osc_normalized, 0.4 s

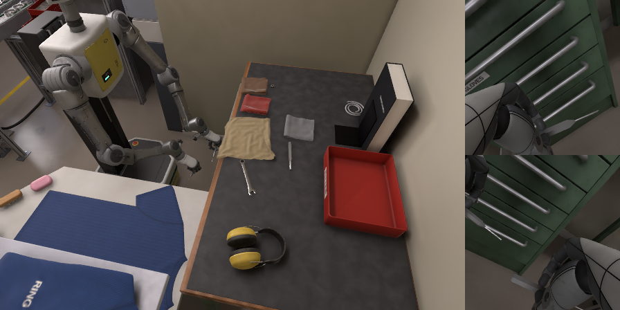R 498 -95 448, 0 3 -100, 98 -19 0, 0, tips 17 37 122, 20 60 123, 7 48 69, -11 46 62. L 589 99 439, 0 -2 -100, -100 0 0, 0, tips 18 -40 123, 19 -61 124, 7 -48 69, -11 -47 60. Base. Camera 924 -1001 1820, -12 61 -78, 98 18 -1

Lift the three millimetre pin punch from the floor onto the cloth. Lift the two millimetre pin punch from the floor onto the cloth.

[0.001, -0.002, 0.046, 0.000, 0.000, 0.000, 1.00, 0.000, 0.000, 0.000, 0.000, 0.000, 0.000, 0.000, 0.000, 0.000, 0.000, 0.000, 0.000, 0.000, 0.001, 0.045, 0.000, 0.000, 0.000, 1.00, 0.000, 0.000, 0.000, 0.000, 0.000, 0.000, 0.000, 0.000, 0.000, 0.000, 0.000, 0.000, 0.000, 0.000, 0.000]
